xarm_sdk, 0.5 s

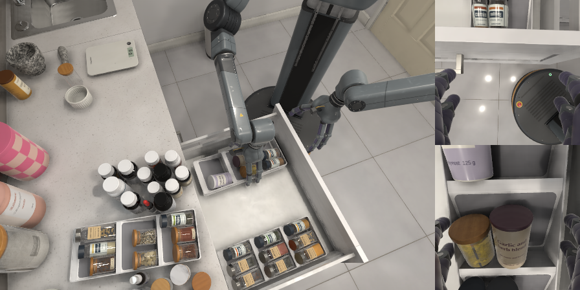R 607 -85 750, 9 -10 -99, -71 -71 0, 151, tips 22 -94 173, 22 93 173, -22 94 173, -22 -94 172. L 399 98 843, 24 -24 -94, -70 -71 0, 151, tips 22 88 176, 22 -88 176, -22 -88 176, -22 88 176. Camera 1009 -23 1755, -39 -18 -90, -42 91 0
right.set_servo_cartesian([606.6, -85.4, 750.4, 179.8, -7.8, -44.8])
right.set_gripper_position(850)
right.move_thumb(22.1, -94.0, 172.6)
right.move_index(22.1, 93.5, 173.0)
right.move_middle(-22.1, 93.9, 172.6)
right.move_ring(-22.1, -94.1, 172.4)
left.set_servo_cartesian([399.3, 98.3, 843.4, 179.7, -19.9, -44.6])
left.set_gripper_position(850)
left.move_thumb(22.1, 87.6, 175.9)
left.move_index(22.1, -87.7, 175.9)
left.move_middle(-22.1, -87.7, 175.9)
left.move_ring(-22.1, 87.7, 175.9)

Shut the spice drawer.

right.set_servo_cartesian([607.3, -85.1, 820.5, 179.8, -7.8, -44.8])
right.move_thumb(22.1, -93.9, 172.7)
right.move_index(22.1, 93.8, 172.9)
right.move_middle(-22.1, 94.4, 172.5)
right.move_ring(-22.1, -94.4, 172.1)
left.set_servo_cartesian([406.0, 92.0, 843.3, 179.7, -19.9, -44.6])
